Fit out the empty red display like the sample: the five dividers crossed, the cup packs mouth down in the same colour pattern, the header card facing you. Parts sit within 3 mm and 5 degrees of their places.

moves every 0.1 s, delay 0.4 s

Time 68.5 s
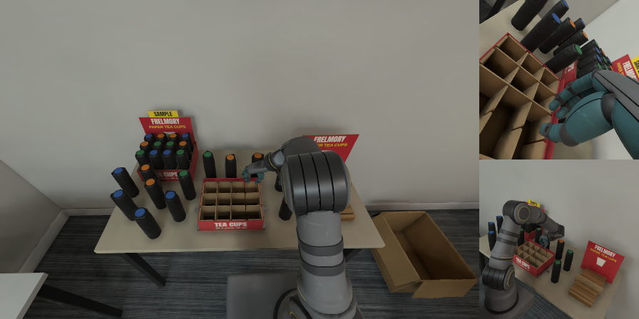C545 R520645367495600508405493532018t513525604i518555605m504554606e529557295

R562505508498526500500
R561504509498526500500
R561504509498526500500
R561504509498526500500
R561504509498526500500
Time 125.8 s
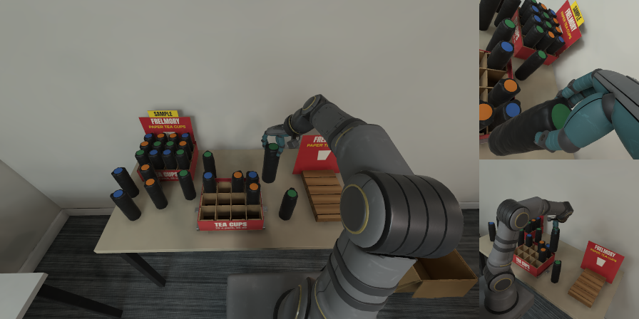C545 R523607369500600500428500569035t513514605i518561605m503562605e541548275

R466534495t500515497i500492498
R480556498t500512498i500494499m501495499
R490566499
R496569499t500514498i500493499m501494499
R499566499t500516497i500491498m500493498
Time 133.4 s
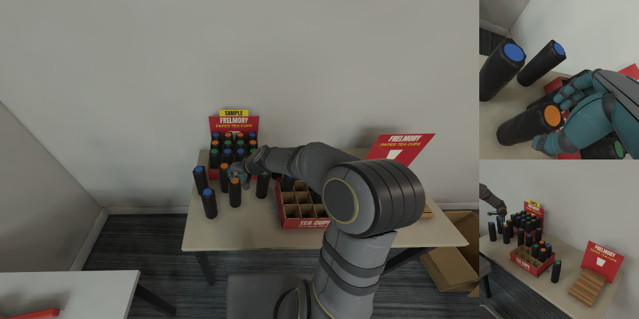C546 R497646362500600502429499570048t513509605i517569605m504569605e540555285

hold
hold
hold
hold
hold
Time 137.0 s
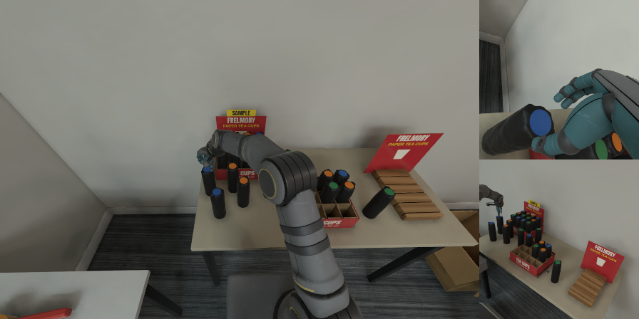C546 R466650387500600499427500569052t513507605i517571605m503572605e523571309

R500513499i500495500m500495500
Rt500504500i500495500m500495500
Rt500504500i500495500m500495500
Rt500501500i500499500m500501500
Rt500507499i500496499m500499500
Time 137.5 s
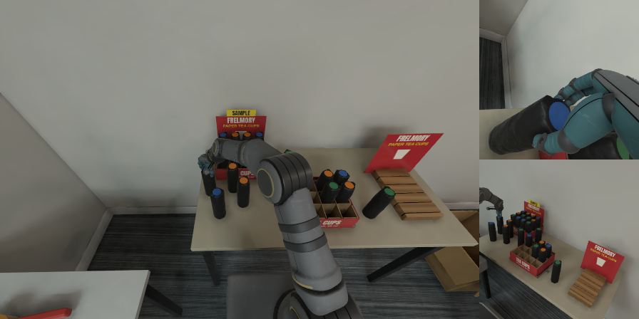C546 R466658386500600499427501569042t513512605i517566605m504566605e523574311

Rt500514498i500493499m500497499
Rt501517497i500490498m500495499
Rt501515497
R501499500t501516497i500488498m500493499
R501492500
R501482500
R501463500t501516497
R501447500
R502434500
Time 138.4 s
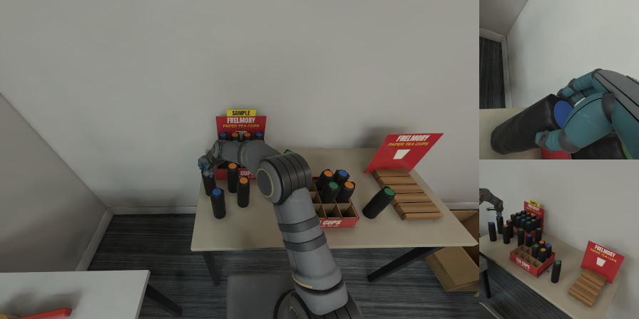C546 R466658386500600499427500569037t513514604i518563605m503564605e523574311

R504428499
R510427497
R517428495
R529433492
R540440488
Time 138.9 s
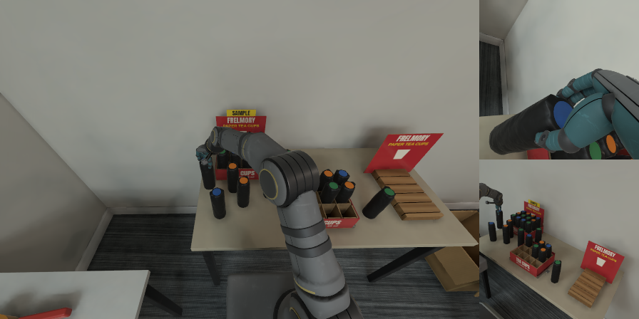C546 R466636386500600500427500569037t513514604i518563605m503564605e524568305

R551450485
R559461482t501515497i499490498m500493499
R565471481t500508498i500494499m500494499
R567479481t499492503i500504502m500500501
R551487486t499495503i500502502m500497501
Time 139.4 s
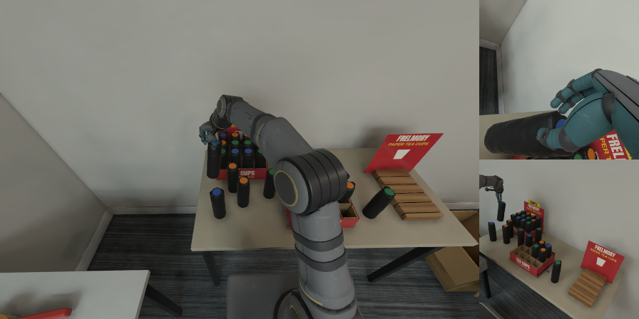C546 R477613383500600500427500569018t514526602i518554604m503559604e530558296

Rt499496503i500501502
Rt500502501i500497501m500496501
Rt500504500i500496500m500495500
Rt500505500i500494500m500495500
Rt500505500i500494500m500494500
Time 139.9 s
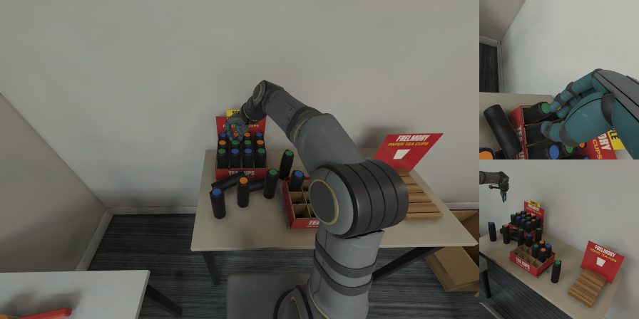C546 R499605377500600500427500569015t513526604i518553605m503555605e538552285

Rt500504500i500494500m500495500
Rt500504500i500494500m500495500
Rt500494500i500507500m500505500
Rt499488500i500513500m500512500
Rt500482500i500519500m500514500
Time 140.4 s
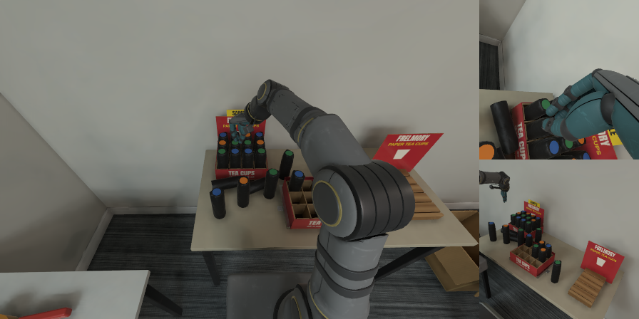C546 R500605377500600499427500569002t513532605i518546606m503547606e538552285

Rt500481500i500520500m500515500
Rt500484500i500517499m500516500
hold
hold
hold
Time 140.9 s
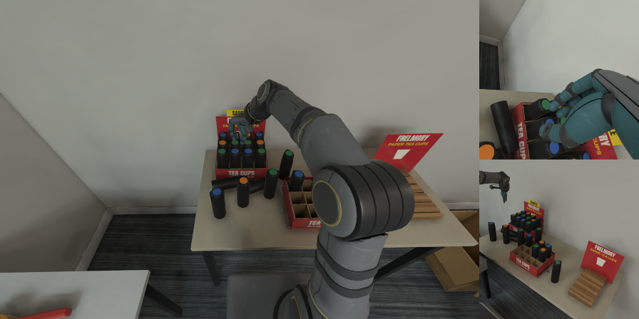C546 R499605377500600499427500569036t513515605i518564606m503562605e538552285

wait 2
R502503499
R504511497
R507524494
R511542492
R512557491
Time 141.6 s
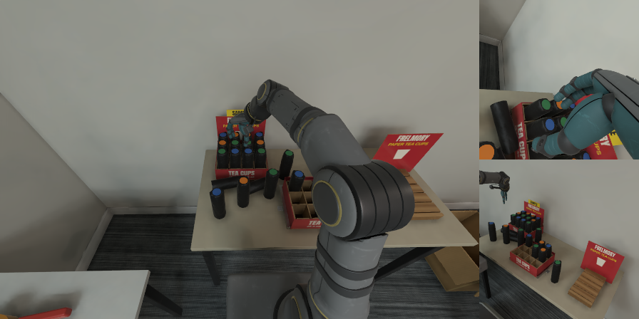C546 R500605377500600499427500569052t513507605i518572605m503571605e538552285

R512567491
R510572492
R508573494
R506567496
R503554497
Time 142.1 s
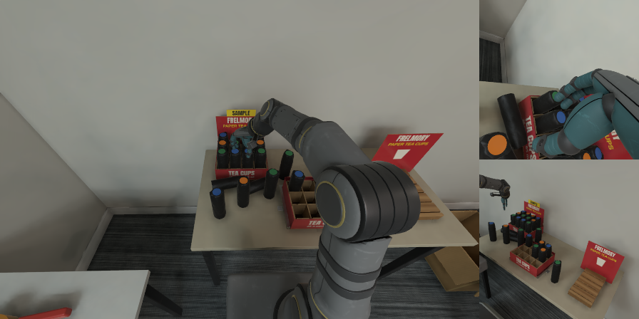C546 R503621374500600500427500569052t513507605i518572605m503571605e539552285

R502537498
R501520499
hold
hold
hold
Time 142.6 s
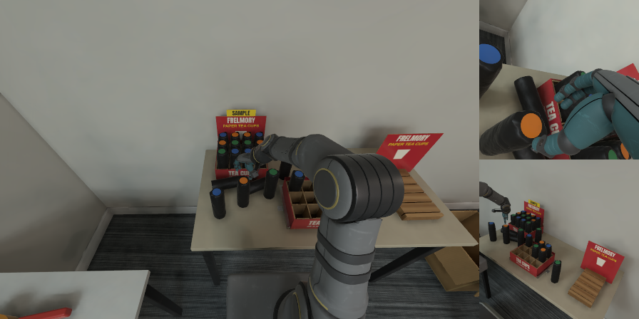C546 R505646372500600499427500569052t513507605i518572605m503571605e541556293

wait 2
R500505500
R500511499
R499520499
R498525499t500503500i500497500m500497500
R498525499t500505500i500494500m500495500
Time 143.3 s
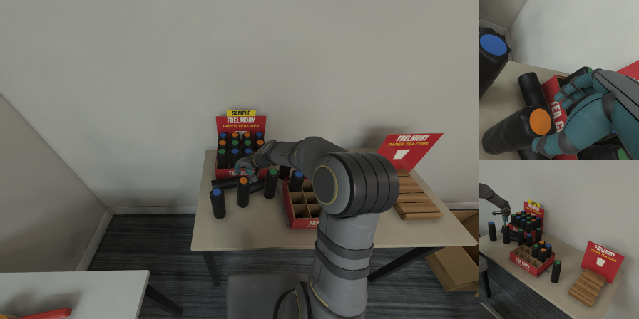C546 R505648372500600499427500569052t513507605i518572605m503571605e542556294

R498521499t500505500m500495500
R500514499t500504500i500495500m500495500
Rt500504500i500495501m500495500
Rt500504500i500495500m500495500
Rt500500499i500499500m500499500
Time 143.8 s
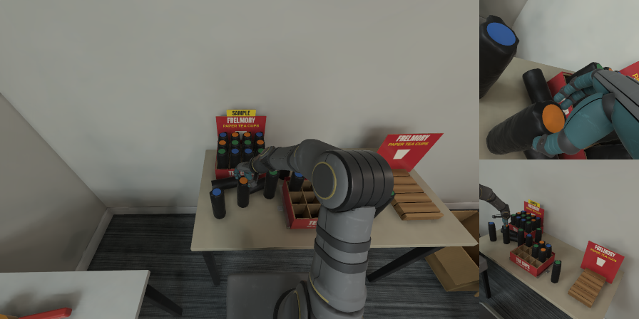C546 R504656372500600499427500569046t513510605i518568605m503568605e543559299

Rt500507499i500497499m500498499
Rt501514498i500493499m500497499
Rt501517497i500491498m500495498
hold
R500499500t501511499i499492499m500494499
R500491500
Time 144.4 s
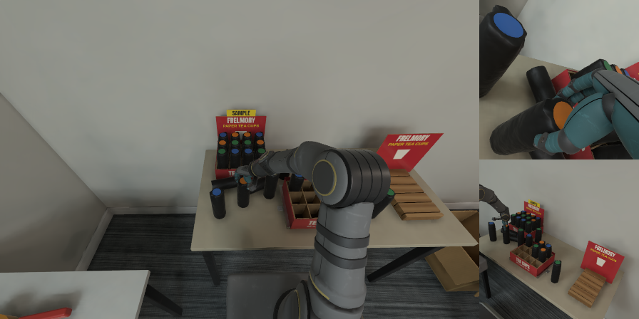C546 R504658371500600499427500569038t513513604i518564605m503565605e544560300

R500480500
R501462501t500512498i500493499m501495499
R501445500
R504432500
R508426498
R515426496t501513498
R525429494t501515498i500492499m500495499
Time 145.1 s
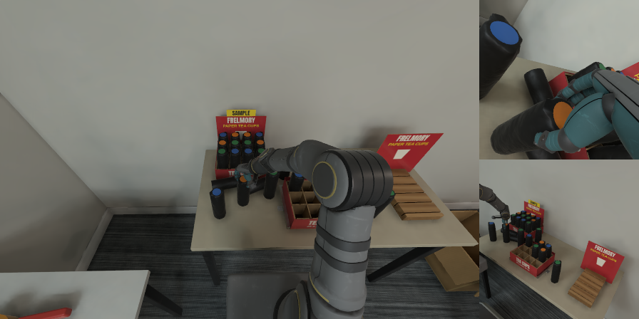C546 R504651371500600500427500569038t513513605i518563605m503563605e542556294

R539439492t501516497i500491498m500494499
R553450490t501517497i499490498
R563460491
R568465493m500494498
R569467497
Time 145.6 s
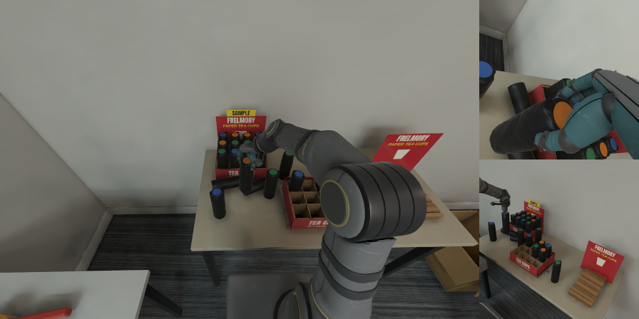C546 R509623370500600500427500569037t513514605i518563605m504564605e541550280

R570467501
R570468506
R570468510t501514498i500492499m500495499
R569469515t501512498i500494499m500496499
R567471519i500493499
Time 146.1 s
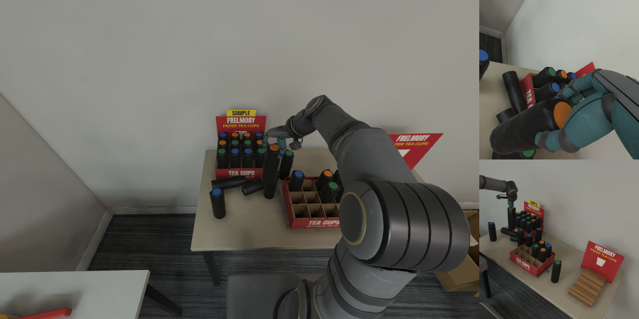C546 R534607368500600500427500569037t513514605i517563605m503563605e544549276

R565481523t501514498i500492499m500495499
R561496525t501516497i500490498m500494499
R548523521t501517497
R533547515
R518565508
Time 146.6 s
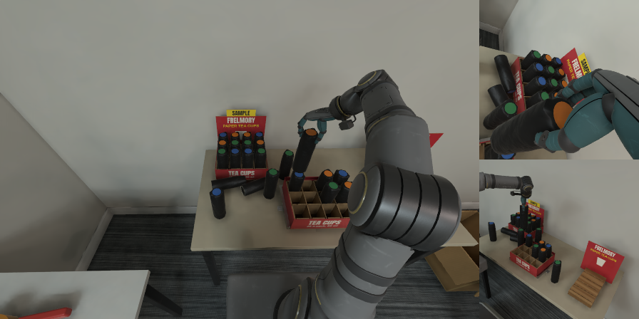C546 R561595373500600499427500569037t513514605i518563605m503564605e552554288

R509572504
R504574502
R501572501
R500560500
R500545499
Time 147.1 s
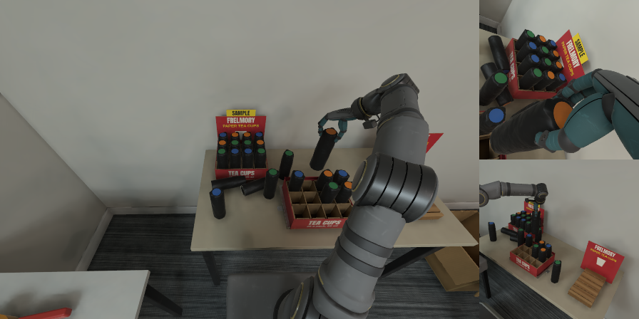C546 R576608380500600499427500569037t513514605i518563605m503564606e559561296

R500526499
Rt500514497i499492498
R500504500t500511498i499493499m501495499
hold
hold
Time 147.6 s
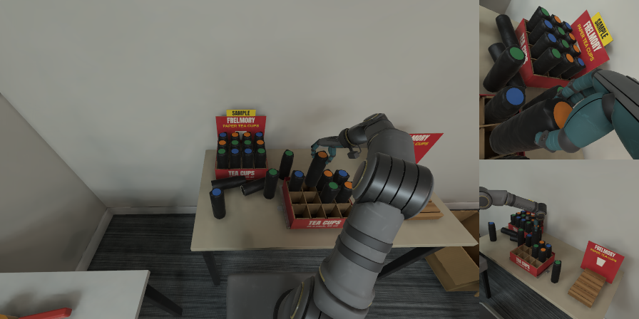C546 R577633380500600499427500569037t513514605i518563605m503564606e562564299

Rm500496499
hold
hold
hold
R499500500
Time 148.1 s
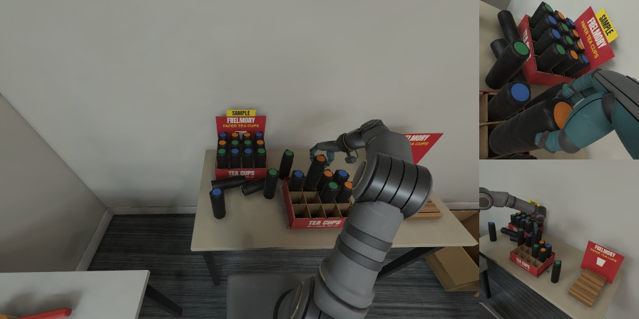C546 R577635380500600499427500569038t513513604i517563605m503564606e562564299

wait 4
R499502502
R498504503
R498507503
R499509502
R500510501
R500509501
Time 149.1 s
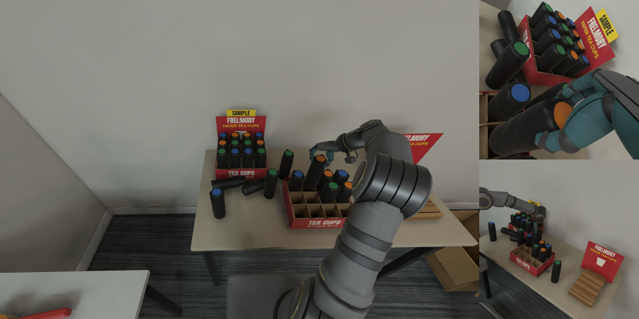C546 R576635380500600499427500569038t513513604i517563605m503564606e562564300

R500506500
R500503500
hold
hold
R500505500
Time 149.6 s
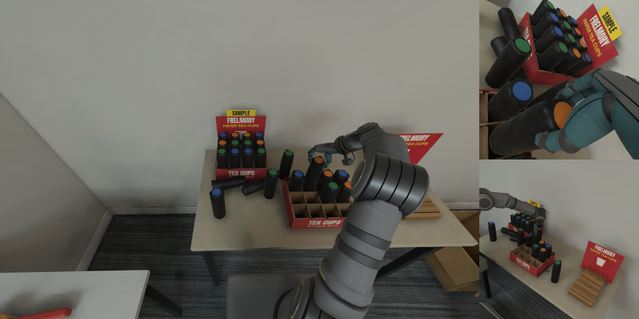C546 R576639381500600499427500569038t513513604i517563605m503564606e562565301

R500512500
R500524499501500500500
R500535499
R500539499e504511510
R501537500
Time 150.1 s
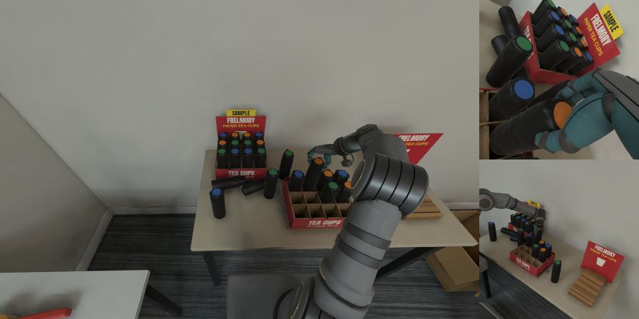C546 R576640381500600499427500569038t513513604i517563605m503564606e562566301

R500530500
R500522500t501509499i500495499
R500513500t500503500i500498500m500499500
Rt500499500i500501500m500501500
Rt500499500i500501500m500502500
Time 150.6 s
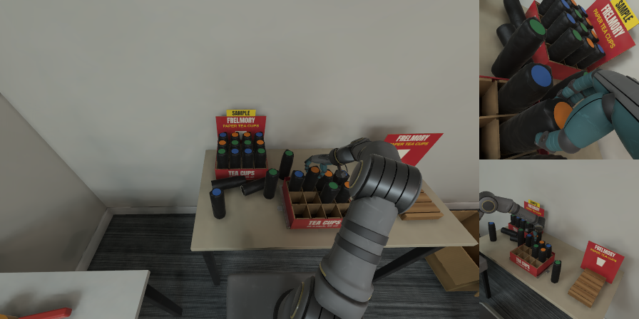C546 R576654381500600500427500569038t513513604i517563605m503564606e564570304

Rt500498500i500502500m500502500
Rt500498500i500502500m500503500
Rt500496500i500504500m500504500
hold
Rt500499500i500503500
hold
